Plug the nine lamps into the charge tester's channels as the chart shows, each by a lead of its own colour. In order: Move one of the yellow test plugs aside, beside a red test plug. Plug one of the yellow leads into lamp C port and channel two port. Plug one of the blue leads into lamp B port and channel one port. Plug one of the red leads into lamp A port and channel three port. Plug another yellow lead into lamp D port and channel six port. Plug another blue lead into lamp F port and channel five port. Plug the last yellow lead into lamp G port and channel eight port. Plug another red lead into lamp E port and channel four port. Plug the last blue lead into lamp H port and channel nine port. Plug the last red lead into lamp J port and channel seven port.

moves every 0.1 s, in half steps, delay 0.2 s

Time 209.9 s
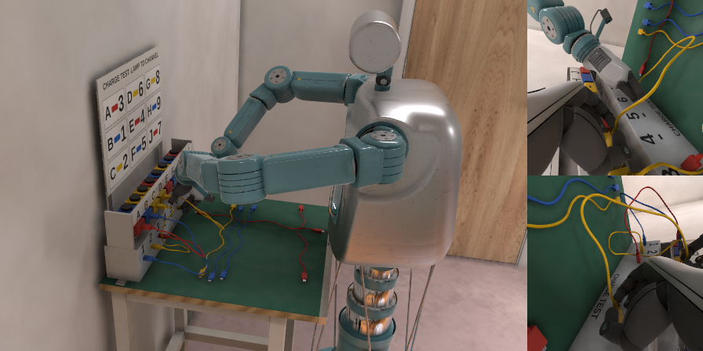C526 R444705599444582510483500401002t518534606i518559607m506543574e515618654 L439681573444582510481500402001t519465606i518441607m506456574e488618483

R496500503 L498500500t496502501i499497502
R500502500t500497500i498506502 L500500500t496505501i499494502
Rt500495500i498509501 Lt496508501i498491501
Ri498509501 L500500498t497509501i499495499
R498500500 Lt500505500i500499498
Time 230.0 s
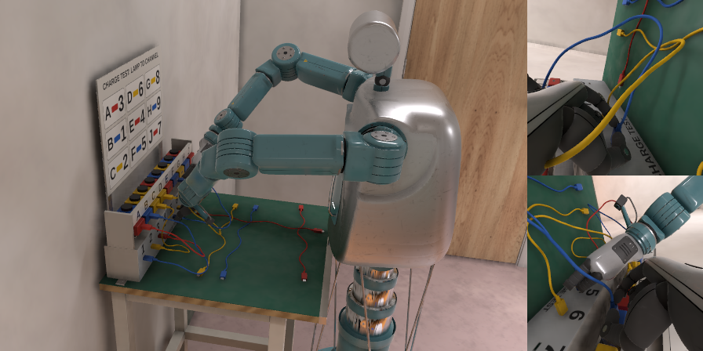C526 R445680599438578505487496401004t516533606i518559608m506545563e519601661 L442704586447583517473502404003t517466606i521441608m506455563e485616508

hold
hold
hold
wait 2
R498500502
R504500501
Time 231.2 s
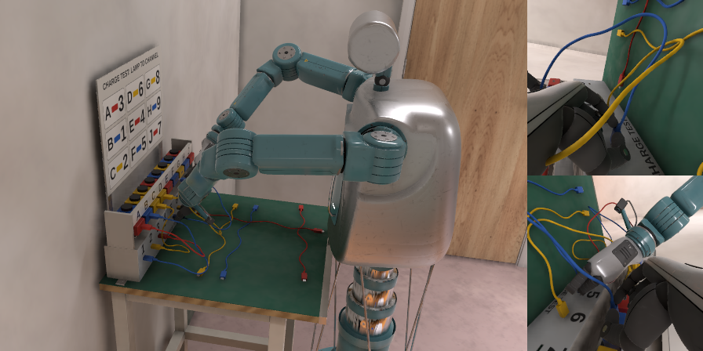C526 R447680599438578505487496401004t516533607i519559609m506545562e520602662 L442704586447583517472502404003t517466607i519441608m506455563e485616508

hold
hold
hold
R498502498
R495502497498500500500
R493502497
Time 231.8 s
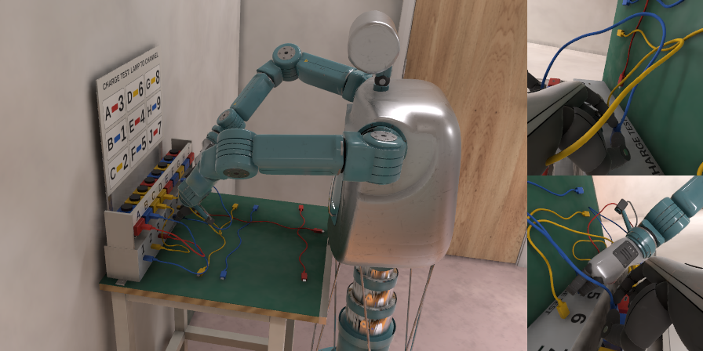C526 R447680599438578505487496401003t515534606i519559609m506545562e520602662 L442704586447583517473502404003t517466607i519441608m506455563e485616508

R492502501
R492502501
R492500501
R494500501
R494500503
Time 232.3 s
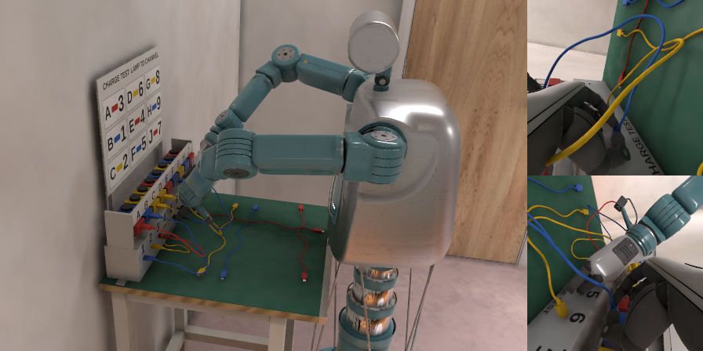C526 R445680599438578504487495401003t515534606i519559609m506545562e519602661 L442704586447583517473502404003t517466607i519441608m506455563e485616508

hold
R494500503t502510495i501490494m500500501
Rt502512494i502488493
Rt502513493i502487492
Rt502515492i503485491
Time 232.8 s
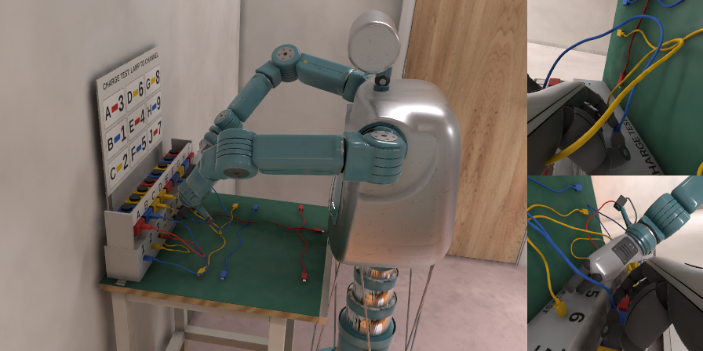C526 R445680599438578504487495401004t516533607i518559609m506545563e519602661 L442704586447583517473502404003t517466607i519441608m506455563e485616508

Rt503516491i503484490
Rt503517490i504483489
R492500503498502500500 L496502501502498500500
R492502503496502501500 L494502503508494499500
R491502506494502501500 L492504501508494499500
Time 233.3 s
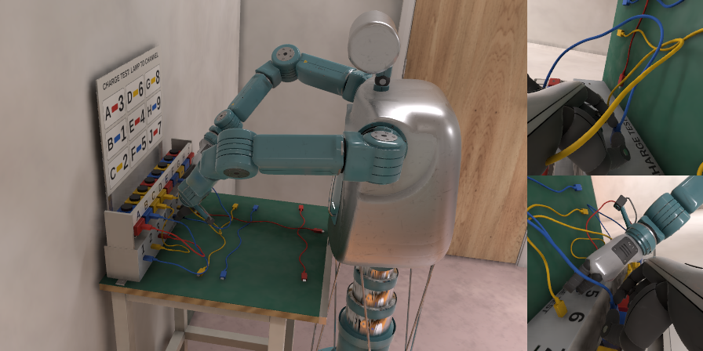C526 R445680599438578504487494401004t516533607i518559608m506545563e519603661 L442704586447583517473503404003t517466607i519441608m506455563e485617508

R489502506 L492502499506496499500
R487502506 L490502500
L488502500
R485502507
R483502505 L486502501500498500500
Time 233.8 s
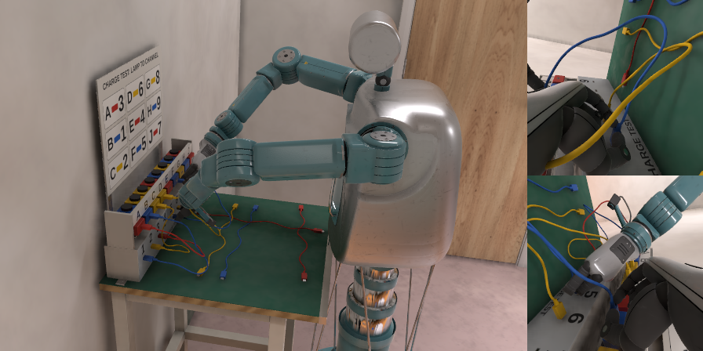C526 R445680599437578502487492401004t516533606i518559608m506545563e520604662 L442704586447583519476507403003t517466607i519441608m506455563e486620505

L484502501
R481502506
L484502501
R483502509 L484502503
R483502509 L484502501
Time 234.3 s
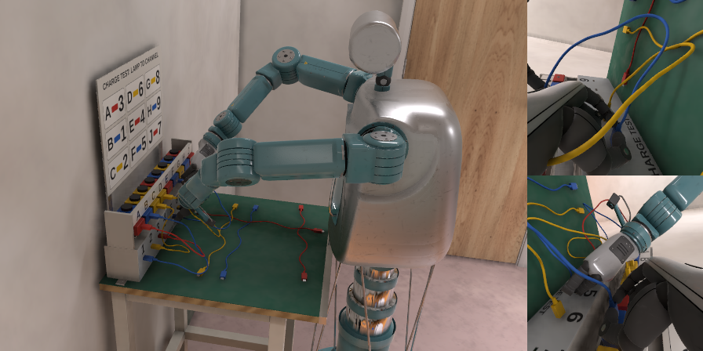C526 R444680599437578502487492401004t518533606i518559608m506545563e519604662 L441704587447583519476507403003t518466606i519441608m506455563e486620506

R483502505 L484502499
R483504505 L481502497
R483504509 L480500502
hold
R485504507 L482502499
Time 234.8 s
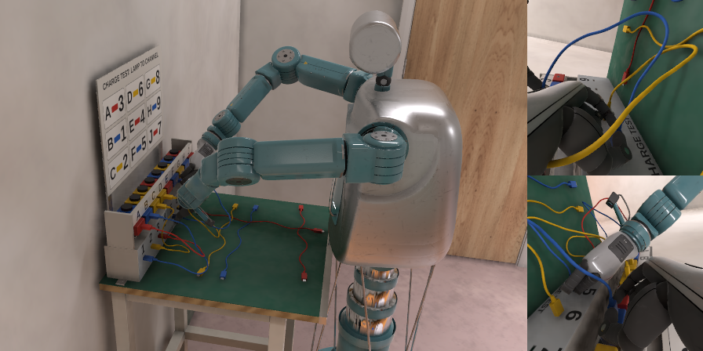C526 R443680599437578502487491401004t518533606i518559608m506545563e519604661 L440704587447583519476507403003t519466606i519441608m506455563e486620507

R485504507
R485502507 L484502499
R485502507t499517491 L484502501
hold
R487504506 L486500501
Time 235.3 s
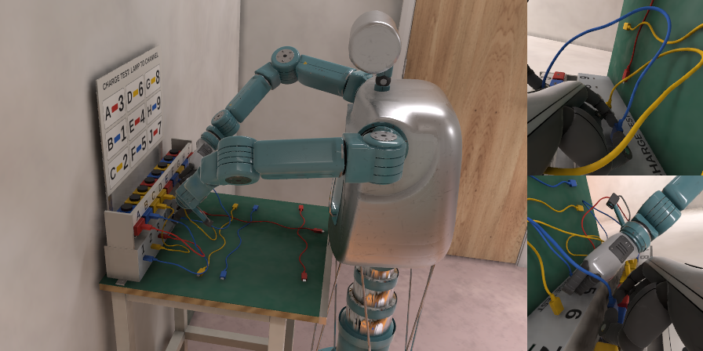C526 R442680599437578502487492401004t518533606i518559608m506545563e519604660 L439704587447582519476507403003t519466606i519441608m506455563e486620508

hold
hold
hold
hold
hold
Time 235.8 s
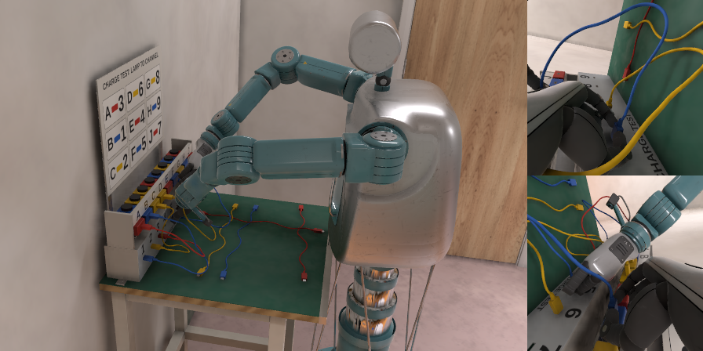C526 R442680599437578502487492401004t517533606i518559608m506545563e519604660 L439704587446582519477507403003t519466606i519441608m506455563e486620508

hold
hold
hold
hold
hold
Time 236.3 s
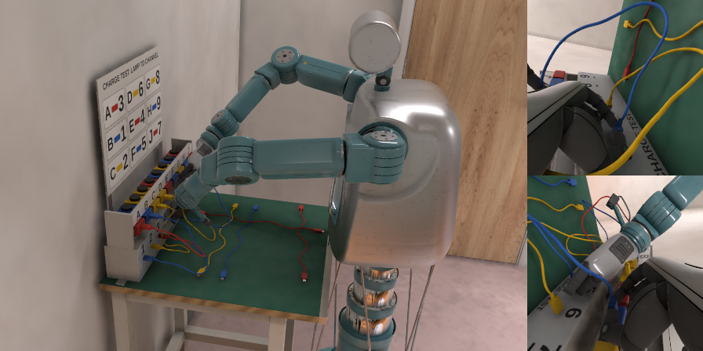C526 R442680599437578502487492401003t516533606i518559608m506545563e519604660 L439704587446582519477507403003t518466606i519441608m506455563e486620508

hold
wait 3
Lt500483491i503517489
hold
hold
hold
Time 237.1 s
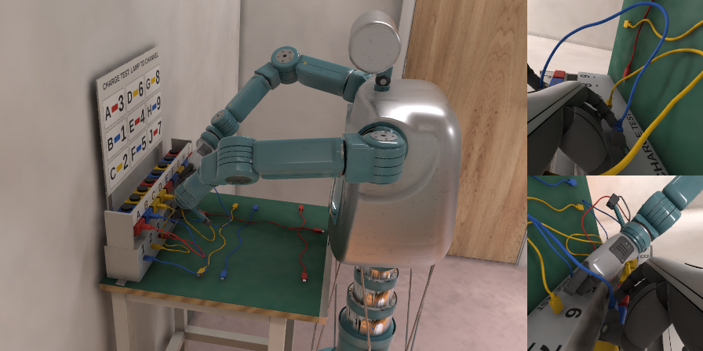C526 R442680599437578502487492401003t516534606i518559608m506545563e519604660 L439704587446582519477507403003t518466607i518441608m506455563e486620508

hold
hold
hold
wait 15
R496500501 Lt499483491
R504500499t500516491i504483489
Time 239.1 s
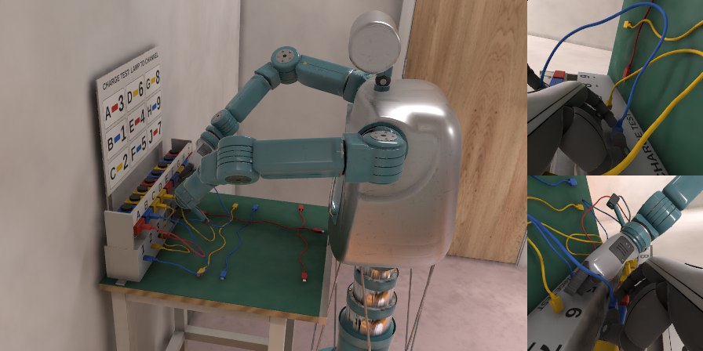C526 R442680599437578502487492401003t516534606i518559608m506545563e519604660 L439704587447582519476507403003t518466607i518441608m506455563e486620508

R509500496
R514500497t500515492i504484490
R508500499t500511495i503488493m500500499
R500502500t500507497i502491495
hold
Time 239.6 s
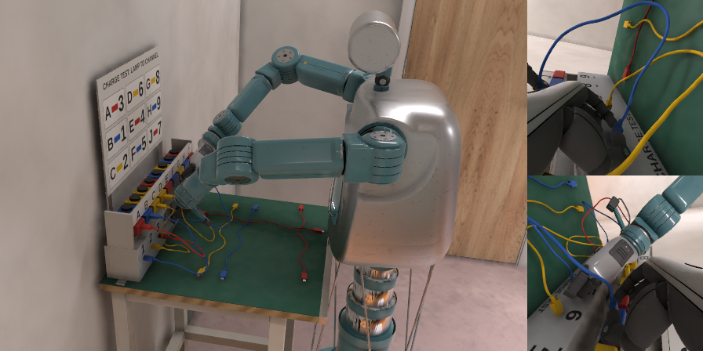C526 R444680599437578502486492401003t515534606i518559608m506545563e520604662 L439704587447582519477507403003t518466607i518441608m506455563e486620508

Rt502507496i499492495
hold
hold
hold
hold
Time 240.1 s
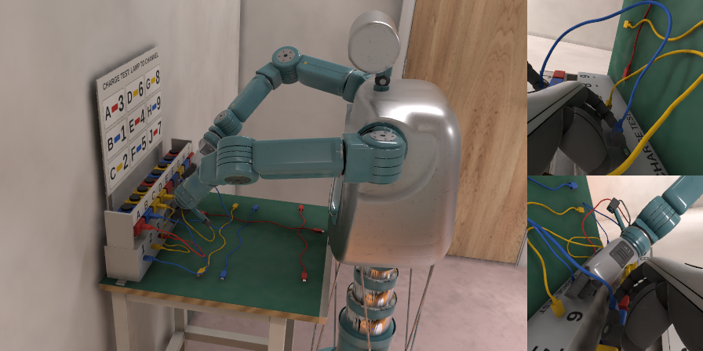C526 R444680599437578502486492401003t515534606i518559609m506545562e520604662 L439704587447582519477507403003t518466607i518441608m506455563e486620508

R498502500
hold
R496502501
hold
R498502500
hold
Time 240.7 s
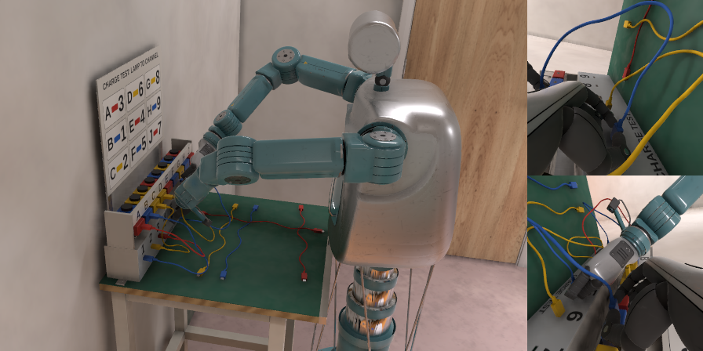C526 R444680599437578502486492401003t515534606i518559609m506545562e520604662 L439704587447582519477507403003t518466607i518441608m506455563e486620508

R504502499502504502500
R510504500505510503500
R510504500505512503500
hold
R496500501500502502500 Lt498483491
R492502501
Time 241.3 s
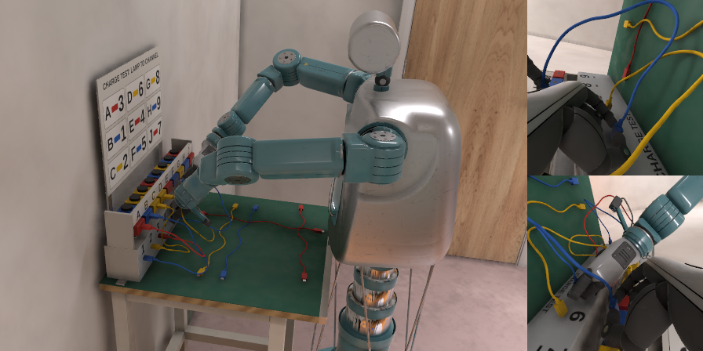C526 R445680599436576508480494402003t515534606i518559609m506545562e521607664 L439704587447582519477507403003t518466607i518441608m506455563e486620508

R492502503
hold
R496500501t501507497i502490494m500500501
hold
hold
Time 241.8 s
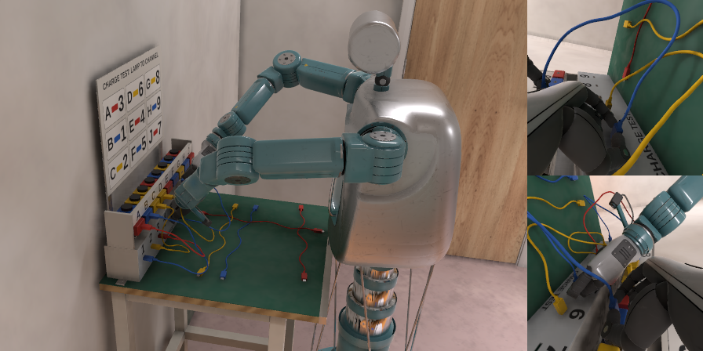C526 R445680599436576508480494402003t515534606i518559609m506545562e521608664 L439704587447582519477507403003t517466607i518441608m506455563e486620508

R496504501
R492504503498498498500
R491504504
R490500502
R492502501
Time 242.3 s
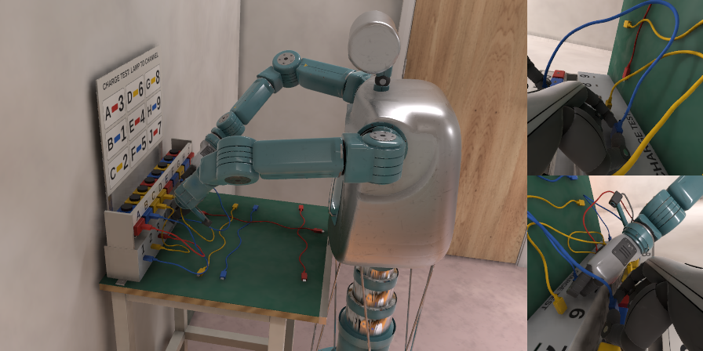C526 R443681600436576507481493402003t515534606i518559609m506545563e520607664 L439704587447582519477507403003t517466607i518441608m506455563e486620508

R492502501
R492502501t501508496
R492502501t501507497
R492502503t501509496i502489494
R492502503t501511495i502487492
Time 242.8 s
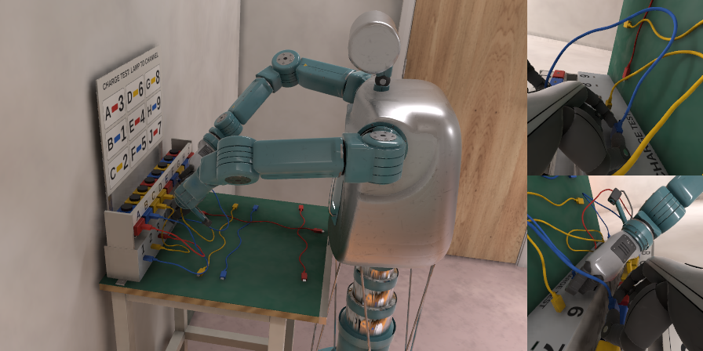C526 R442681600436576507481493402004t515534606i518559608m506545563e520607663 L439704587447582519477507403003t517466607i518441608m506455563e486620508

Rt502513494i503486491
Rt502514493i503484490
Rt502516492i504483489
Rt502517491
hold
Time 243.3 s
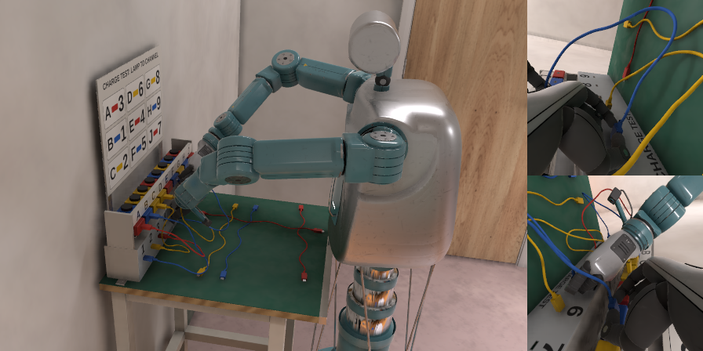C526 R442681600436576507481493402003t516534606i519559608m506545563e520607662 L439704587447582519477507403003t517466607i518441608m506455563e486620508

hold
R492500503494504501500
R491500506488506502500
R489500506490504502500
R487500506494502501500
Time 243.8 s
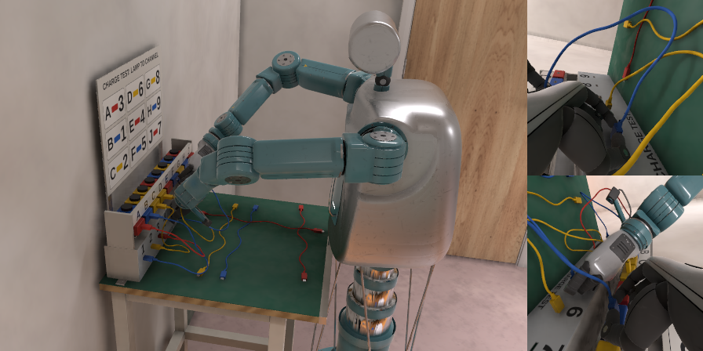C526 R442681599436576505479489403004t516534606i518559608m506545563e521610664 L439704587447582519477507403003t517466607i518441608m506455563e486620508

hold
R485502505
R485502507
R485502509
R485502507
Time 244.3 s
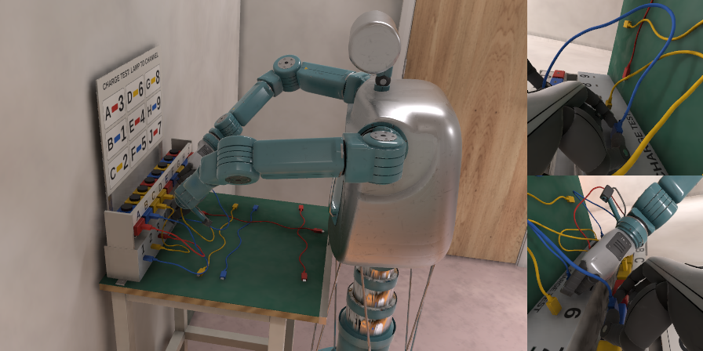C526 R441680600435576503479486403004t516533606i518559608m506545563e521611665 L439704587447582519477507403003t517466607i518441608m506455563e486620508

R485502505
R485502507
R485502509
R485502509
R485502507
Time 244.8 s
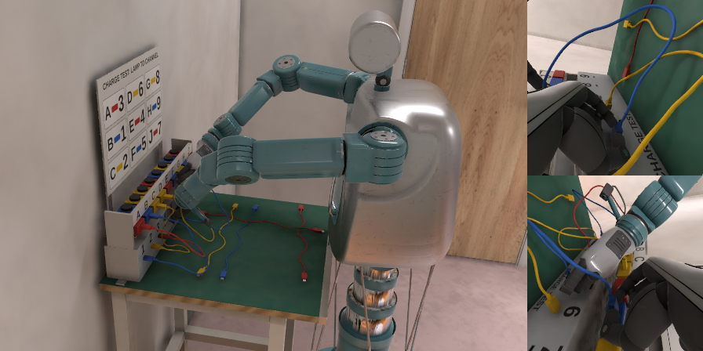C526 R440680600435576503479486403004t516533606i518559608m506545563e521611665 L439704587447582519477507403003t517466607i518441608m506455563e486620508

hold
R485502507
hold
hold
hold
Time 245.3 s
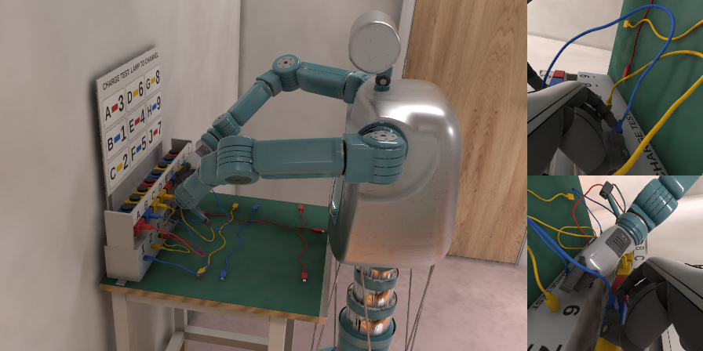C526 R440681600435576503479486403004t516533606i518559608m506545563e520611664 L439704587447582519477507403003t517466607i518441608m506455563e486620508

hold
R491502504t500509496i502490495 L494500501
R492502503t499500500i500499500
R494502503t500499500i500501500 L496500501
R498502502t500498500i500502500
R506502499t500497501i500503500
R514502497t500496502i500503500
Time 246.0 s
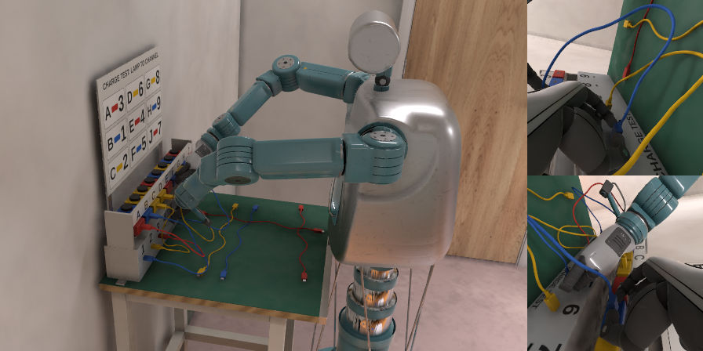C526 R440681600435576504478486403005t516532606i518560609m506545563e521611664 L439704587447582519477507403003t517466607i518441608m506455563e486620508

R518502497t500496500i499503500
R518500497t500499499i499503499m500499503
R510500498t501500499m500499506
hold
Rm500500506
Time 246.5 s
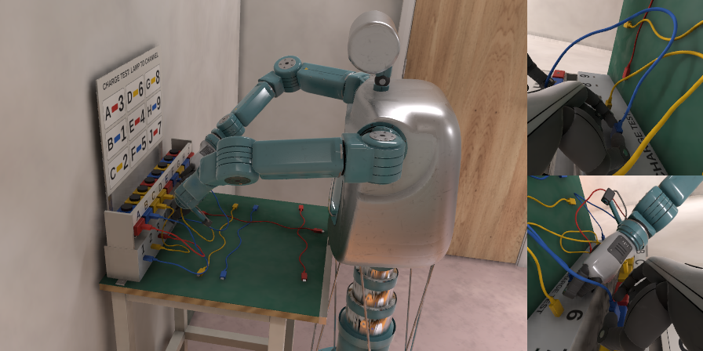C526 R443681599435576504478486403011t516529606i518565608m506544565e522612667 L439704587447582519477507403003t516466607i518441608m506455563e486620508

Rm500500506
hold
R502502500504498497500
R504502497511492492500
R506502497516488489500m500500501
